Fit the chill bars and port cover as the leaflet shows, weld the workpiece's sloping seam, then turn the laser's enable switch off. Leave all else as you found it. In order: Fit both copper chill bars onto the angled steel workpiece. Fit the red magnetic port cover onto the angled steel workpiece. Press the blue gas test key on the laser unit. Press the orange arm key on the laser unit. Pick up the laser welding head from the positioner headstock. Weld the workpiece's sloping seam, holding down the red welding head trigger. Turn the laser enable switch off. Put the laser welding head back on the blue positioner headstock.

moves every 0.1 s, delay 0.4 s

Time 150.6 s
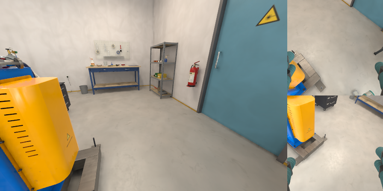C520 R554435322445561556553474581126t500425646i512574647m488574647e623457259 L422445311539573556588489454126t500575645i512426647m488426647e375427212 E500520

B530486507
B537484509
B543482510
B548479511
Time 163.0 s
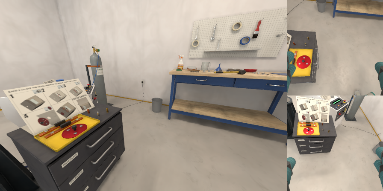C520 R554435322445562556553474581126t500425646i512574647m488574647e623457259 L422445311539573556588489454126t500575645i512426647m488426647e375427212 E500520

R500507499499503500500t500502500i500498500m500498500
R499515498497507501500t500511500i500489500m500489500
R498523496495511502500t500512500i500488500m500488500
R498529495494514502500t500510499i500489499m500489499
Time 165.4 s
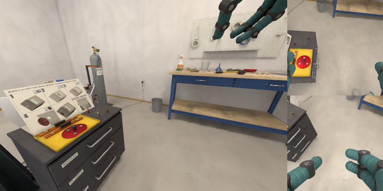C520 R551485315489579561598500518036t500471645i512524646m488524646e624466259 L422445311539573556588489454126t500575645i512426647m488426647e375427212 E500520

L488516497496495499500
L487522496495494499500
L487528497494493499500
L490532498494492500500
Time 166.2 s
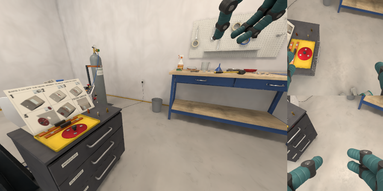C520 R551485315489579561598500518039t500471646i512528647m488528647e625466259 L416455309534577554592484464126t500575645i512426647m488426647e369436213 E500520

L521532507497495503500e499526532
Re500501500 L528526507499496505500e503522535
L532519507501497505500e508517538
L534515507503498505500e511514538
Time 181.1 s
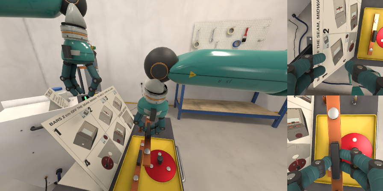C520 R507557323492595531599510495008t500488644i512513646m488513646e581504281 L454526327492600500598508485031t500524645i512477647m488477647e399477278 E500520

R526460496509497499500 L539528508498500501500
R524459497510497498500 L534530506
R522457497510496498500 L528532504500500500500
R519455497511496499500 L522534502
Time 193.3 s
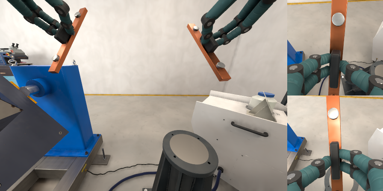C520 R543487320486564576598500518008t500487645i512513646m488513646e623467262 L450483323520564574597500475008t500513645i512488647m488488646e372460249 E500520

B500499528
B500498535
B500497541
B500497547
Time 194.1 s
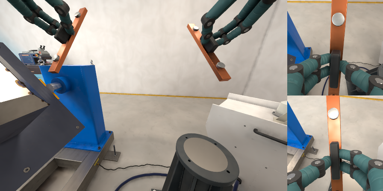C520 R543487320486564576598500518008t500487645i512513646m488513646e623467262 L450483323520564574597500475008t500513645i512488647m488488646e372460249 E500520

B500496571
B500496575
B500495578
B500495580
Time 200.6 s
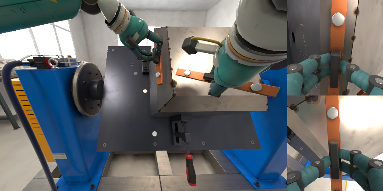C520 R547510312541540582535410526008t500487645i512512645m488512646e583448285 L512496347564546561576461448008t500513645i512488646m488488646e408488282 E500520

L504501502
L504501502
Ri500481490 L504501502
L503502502
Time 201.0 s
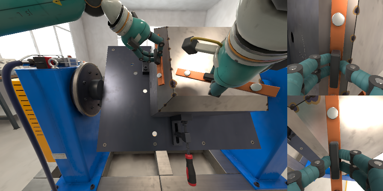C520 R547510312541540582535410526008t500487645i512512645m488512646e583448285 L513497348564546561576461448008t500513645i512488646m488488646e409489282 E500520

L504501503
L504501503
L503501502
L503501502
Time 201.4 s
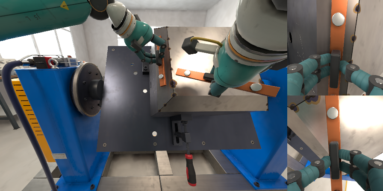C520 R547510312541540582535410526008t500487645i512512645m488512646e583448285 L515498349564546561576461448008t500513645i512488646m488488646e411489283 E500520

L504501503
L499498499
hold
hold
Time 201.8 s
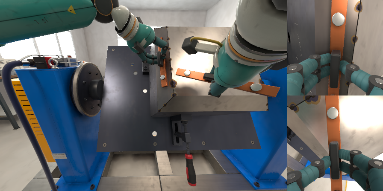C520 R547510312541540582535410526008t500487645i512512645m488512646e583448285 L517499351564546561576461448008t500513645i512488646m488488646e413490284 E500520

hold
hold
hold
R492501501501500496500e482495504 L500498500
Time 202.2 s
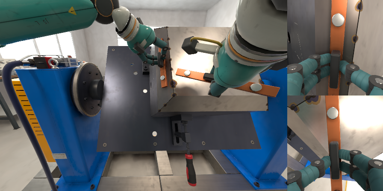C520 R547510312541540582535410526008t500487645i512512645m488512646e583448285 L517499351564546561576461448008t500513645i512488646m488488646e413490284 E500520

R483503503501499492500e462492507
R473504505501499487500e443491507
R466507507501499483500e434495505
R463506508502498482500e431498500
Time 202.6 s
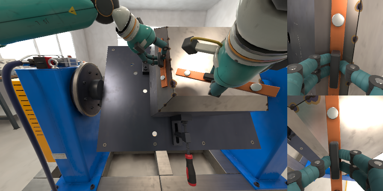C520 R547510312541540582535410526008t500487645i512512645m488512646e583448285 L517499351564546561576461448008t500513645i512488646m488488646e413490284 E500520

R464507507502498482500e432499494
R464508506501498481500e433501488
R464506507502498482500e435501481
R464507507501498482500e438505477
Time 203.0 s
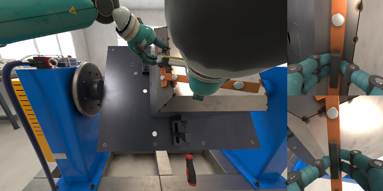C520 R537512314547531583518405525008t500487645i512512645m488512646e561445288 L517499351564546561576461448008t500513645i512488646m488488646e413490284 E500520

R465507508501498482500e444509475
R471505510501498483500e454511476
R479502512501498486500e467509480
R492499515501499492500e486504490
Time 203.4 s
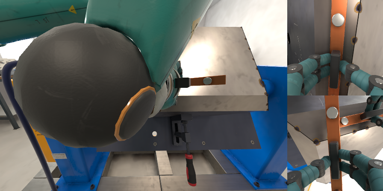C520 R521515318551515585490403523008t500487645i512512645m488512646e531446283 L517499351564546561576462448008t500513645i512488646m488488646e413490284 E500520

R502496518t500522489i500482491 L500499499
R507494517
R507497512
R504497506
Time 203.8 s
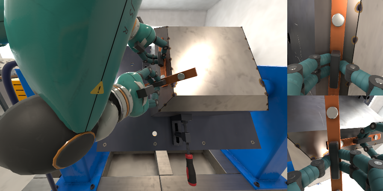C520 R508517322551501586466408521008t500487645i512512645m488512646e511450273 L517499351564546561576461448008t500513645i512488646m488488646e413490284 E500520

hold
R500498499
hold
hold
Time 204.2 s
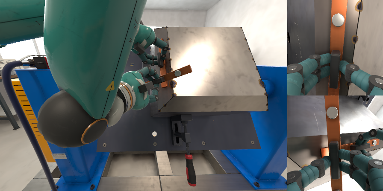C520 R510516329551499586464409520008t500487645i512512645m488512646e512449273 L517500351564546561577461448008t500513645i512488646m488488646e413490284 E500520

Lt500477488i500519492
hold
hold
hold
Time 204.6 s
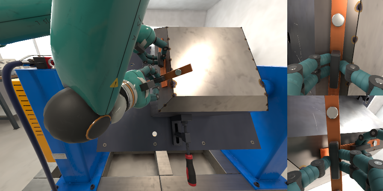C520 R510516330550500586464409520008t500487645i512512645m488512646e513449274 L517499351564546561576461448008t500513645i512488646m488488646e413490284 E500520

R500492505
R500486510
R501483512501501499500
R501485512
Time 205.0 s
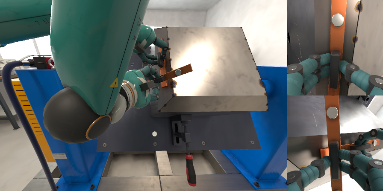C520 R510516330550500586464409520008t500487645i512512645m488512646e513449274 L517499351564546561576461448008t500513645i512488646m488488646e413490284 E500520

R503488512
R504491512
R503494507
R501497502
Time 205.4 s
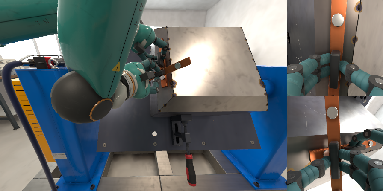C520 R510511334551499586464409520008t500487645i512512645m488512646e514446274 L517499351564546561576461448008t500513645i512488646m488488646e413490284 E500520

hold
hold
R501500500
R503501501
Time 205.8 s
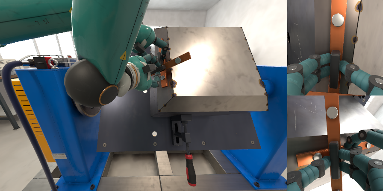C520 R512508338551499586464409520008t500487645i512512645m488512646e516444274 L517499351564546561576461448008t500513645i512488646m488488647e413490284 E500520

R504501502
R504501503
R504501503i500483492m500481491
R504501503
R504502503
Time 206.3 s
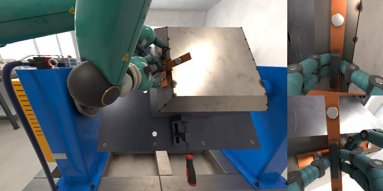C520 R512508338551499586464409520008t500487645i512512645m488512646e516444274 L517499351564546561576461448008t500513645i512488646m488488646e413490284 E500520

R504502503
R500499499
hold
hold
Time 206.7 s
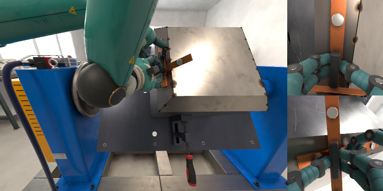C520 R514509340551499586464409520008t500487645i512512645m488512646e517444275 L517499351564546561576461448008t500513645i512488646m488488647e413490284 E500520

hold
hold
hold
R504501503
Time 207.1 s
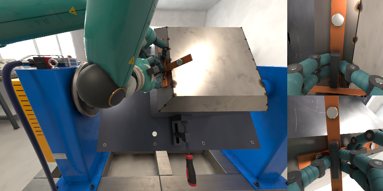C520 R514509340551499586464409520008t500487645i512512645m488512646e517445275 L517499351564546561576461448008t500513645i512488647m488488647e413490284 E500520

R508503505
R508503505500501500500
hold
hold
hold
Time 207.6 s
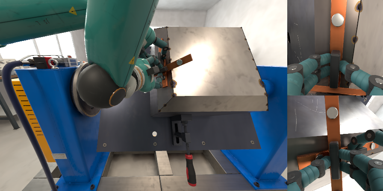C520 R514509340551499586464409520007t500487645i512512645m488512646e517445275 L517499351564546561576461448008t500513645i512488647m488488647e413490284 E500520

Lt500495497i500498499m500498499
Lt500512499i500492499m500492499
Lt500510497
Lt500511498i500492498m500492498
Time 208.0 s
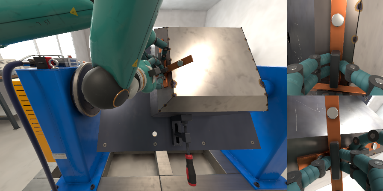C520 R515510341551498586464409520007t500488644i512512645m488513646e518445276 L517500351564546561576461448008t500513645i512488647m488488647e414490284 E500520

L501503501t500514501i500491499m500489500
Ri500481492m500480490 Lt500509502i500489500m500489501
Lt500506502i500489501
Li500494501
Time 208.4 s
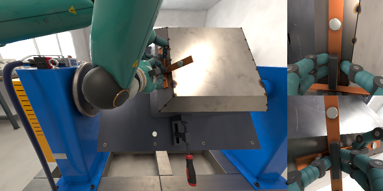C520 R515510341551499586464409520007t500488644i512513645m488513646e518445276 L517499351565545561576461448021t500520643i512481646m488482646e413490284 E500520

Lt500501501i500499501
Rt500519491i500481491m500479489 Lt500500501
hold
hold
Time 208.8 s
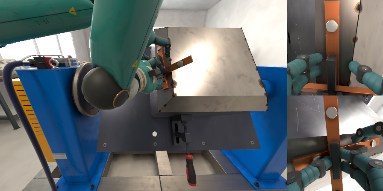C520 R515510341551499586464409520007t500488644i512513646m488513646e518446276 L517499351565545561576461448044t500531644i512470645m488471646e414490284 E500520

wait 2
L502500501
hold
L502500501
hold
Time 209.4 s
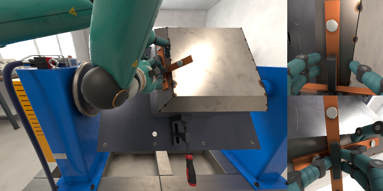C520 R515510341551499586464409520007t500488644i512513646m488513646e518445276 L517499351565546561576461448046t500532645i512469646m488469646e414490284 E500520

hold
R503499502
R501497500
R499496499
R497495498
R497496498
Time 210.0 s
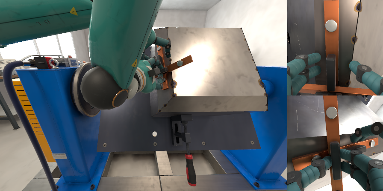C520 R515510341551499586464409520007t500488644i512513646m488513646e518445276 L517499351565545561576461448046t500532645i512469646m488469646e414490284 E500520

hold
hold
hold
L498502499498499500500t500496500i500504500m500504500
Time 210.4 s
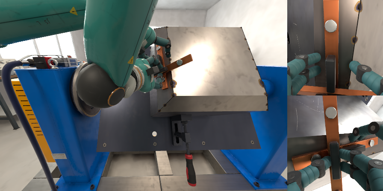C520 R514509339552499586464409521008t500487644i512512646m488512646e517444275 L517499351565546561576461448046t500532645i512469646m488469646e414490284 E500520

L496503498497499499500t500493500i500507500m500506500
L495504497497499498500t500493499i500505500m500505500
L495504497497499499500t500498500i500502500m500502500
L497502498498499499500t500496500i500505500m500504500
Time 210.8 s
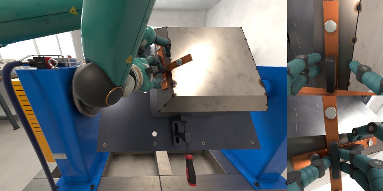C520 R513509339552499586464409521008t500487644i512512646m488512646e517444275 L517499351565546561576461448046t500532645i512469646m488469646e413490284 E500520

hold
Lt500499500i500501500m500501500
L500500500t500491497i500507498m500507498
Lt500499500i500501500m500502500
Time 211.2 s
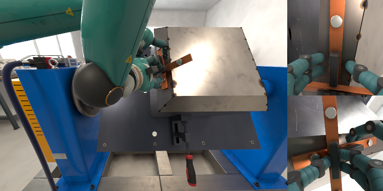C520 R513509339552499586464409521008t500487644i512512646m488512646e517444275 L516501350564547560577458451034t500525645i512474646m488474646e412491283 E500520

Lt500496499i500504499m500503499
Lt500503501i500498501m500498501
Lt500503501m500499501
L499500499
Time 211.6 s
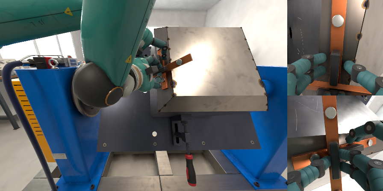C520 R513509339552499586464409521008t500487644i512512646m488512646e517444275 L515501350564547560577457452026t500521645i512479646m488478646e412491283 E500520

hold
hold
L499500500
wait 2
Lt500496500i500505500m500505500
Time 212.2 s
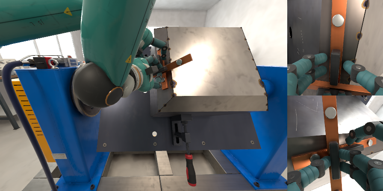C520 R513509339552499586464409521008t500487644i512512646m488512646e517444275 L515501349564547560577457452026t500522645i512479646m488479646e412491283 E500520

hold
Lt500496500i500505500m500505500
Lt500496500i500505500m500505500
Lt500496500i500505500m500505500
Lt500496500i500505500m500505500
Lt500501500i500505500m500505500
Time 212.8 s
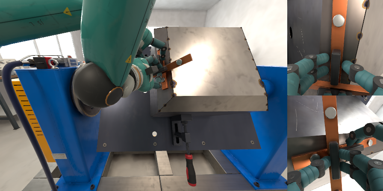C520 R513509339552499586464409521008t500487644i512512646m488512646e517444275 L515501350564547560577457452019t500519645i512483646m488483646e412491283 E500520

Lt500496498i500503498m500504498
Lt500486494i500510495m500510495
Lt500477489i500516492m500516492
Lt500476488i500517492m500518492
Li500518492
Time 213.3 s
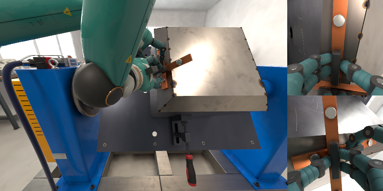C520 R513509339552499586464409521008t500487644i512512646m488512646e517444275 L515501350564547560577457452012t500517645i512488647m488488647e412491283 E500520

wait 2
R498499497 L500498500500501501500
R496499495 L501496500501501501500
R495500493 L501494501502501501500
R496501493 L502492501502501501500
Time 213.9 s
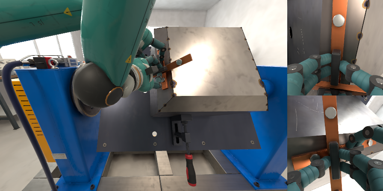C520 R513509339552499586464409521008t500487644i512512646m488512646e517444275 L515501350564547560577457452008t500514644i512488646m488488646e412491283 E500520

R496501493 L502491502502501501500
R497501493 L503489503503501501500
R496501493 L503487503
R496501493 L503486503503501500500
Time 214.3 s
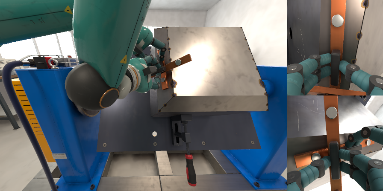C520 R512509337552499586464409521008t500487645i512512646m488512646e516444274 L515501350564548560577459451008t500513644i512488646m488488646e412490283 E500520

R497502493 L504485504504502500500
R498502494 L504485504504502500500
R499502496 L504486503
hold
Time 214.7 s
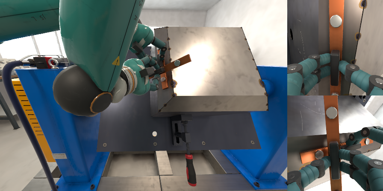C520 R510509334552499586464409520008t500487645i512512646m488512646e515445274 L516500350563549560577462450008t500512644i512487646m488488646e413489284 E500520

R500500499
hold
hold
L503491501504501501500
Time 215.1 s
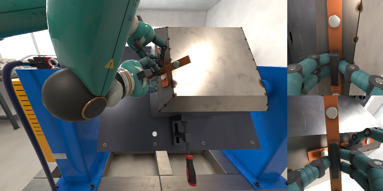C520 R509510332552499586464409521008t500487645i512512646m488512646e514445273 L516498351563549560577464448008t500512644i512486647m488488646e413487284 E500520

L503491501506503503500
L503491500507504503500
L503491500507503503500
L503491500507503503500
L503491500507504503500i500522490
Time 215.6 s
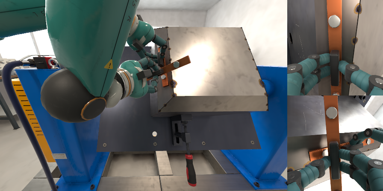C520 R509510332552499586464409521008t500487645i512512646m488512646e513446273 L516498351563549560577465447008t500512644i512486647m488488646e413487284 E500520

L503491500505503502500
hold
hold
Lt500514500i500490500m500491500
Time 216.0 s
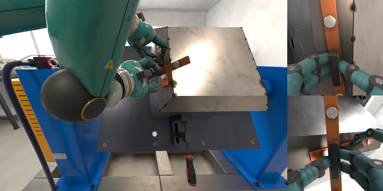C520 R509510332552499586464409521008t500487645i512512646m488512646e513446273 L516498351563548561577474442008t500512644i512485647m488489646e413486284 E500520

Lt500511499i500491499m500492499
Lt500510498i500492498m500492498
Lt500515500i500491498m500493498
R500499500 Lt500511501i500489499m500492498
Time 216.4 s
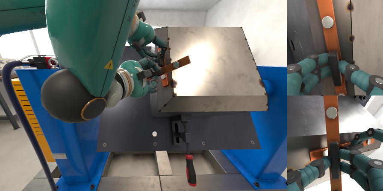C520 R509510332552499586464409521008t500487645i512512646m488512646e513446273 L516498351563548562577477440008t500512644i512485647m488489646e413486284 E500520

Lt500507502i500489501m500488501
Lt500503502i500496501m500489502
Rm500481491 Li500500501m500493502
hold
